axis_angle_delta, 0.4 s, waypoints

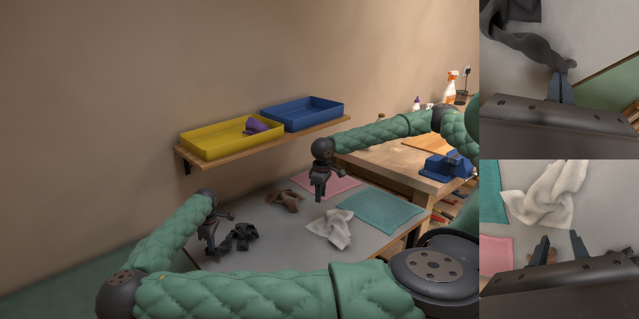R 666 -166 158, 0 0 -100, -38 93 0, 40. L 792 278 61, 1 0 -100, -67 74 -1, 2. Camera -49 678 856, 75 -50 -43, -57 -82 -6

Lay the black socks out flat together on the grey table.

right position: 2.9 15.5 -2.9; rotation: 0.00 0.00 1.00 11.5
left position: -5.9 1.8 3.3; rotation: -0.01 -0.01 -1.00 8.4; gripper: 0.0
